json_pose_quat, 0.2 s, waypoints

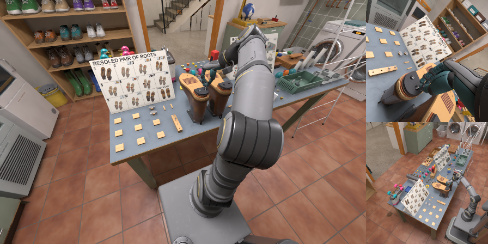R 417 -146 249, 5 3 -100, 91 42 5, 1, tips 13 32 104, 20 45 106, 5 46 105. Base. Head -22 50. Camera 11 130 553, 60 -24 -77, -37 -93 0
{"arm": {"position": [0.417, -0.146, 0.249], "rotation": [0.013, 0.537, 0.843, 0.024], "gripper": 0.001, "thumb": [0.013, 0.032, 0.104], "index": [0.020, 0.045, 0.106], "middle": [0.005, 0.046, 0.105]}, "base": [0.000, 0.000, 0.000], "head": [-0.382, 0.872]}

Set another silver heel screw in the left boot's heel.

{"arm": {"position": [0.417, -0.146, 0.237], "rotation": [0.013, 0.534, 0.845, 0.021], "thumb": [0.014, 0.037, 0.103], "index": [0.020, 0.044, 0.105], "middle": [0.005, 0.044, 0.104]}, "head": [-0.382, 0.871]}
